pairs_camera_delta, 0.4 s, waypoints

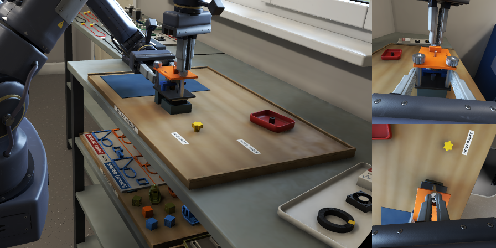R -5 -136 1024, -8 92 38, -70 22 -68, 8. L -48 -118 1112, 44 50 -75, -89 11 -45, 65. Camera 405, 8 -92 -39

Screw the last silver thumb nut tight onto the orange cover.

R: position x=+0 y=-1 z=+0 rotation rx=+0.1 ry=+0.2 rz=+0.0 grip=+18 | L: position x=+0 y=+2 z=+1 rotation rx=+0.2 ry=+0.0 rz=+0.1 grip=-10
